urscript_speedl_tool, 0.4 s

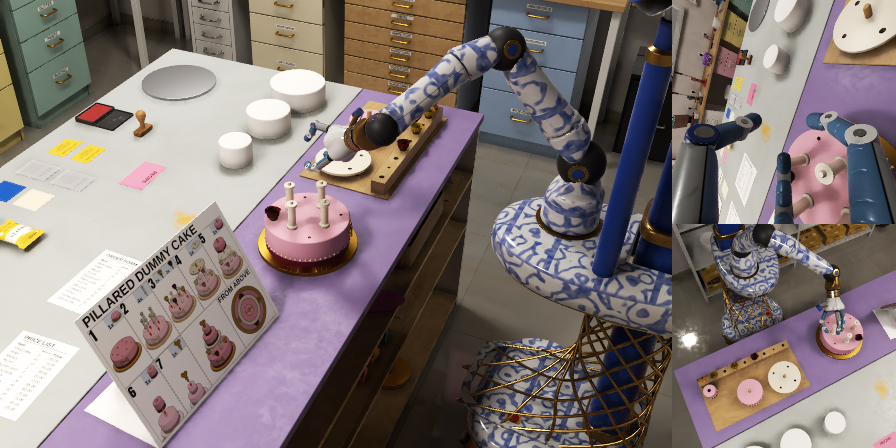R -46 1027 1646, -60 58 56, 42 82 -40, 58, tips 0 -37 147, 32 18 146, -32 18 147. Base. Camera 1245, 0 60 80, 100 0 0

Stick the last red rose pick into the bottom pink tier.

speedl(in_tool([0.233, 0.038, 0.021, -0.01, -0.05, -0.03]), a=5)
rq_move(152)
set_thumb([0.000, 0.000, 0.000])
set_index([0.000, 0.000, 0.000])
set_middle([0.000, 0.000, 0.000])
set_base([0.000, 0.000, 0.000])
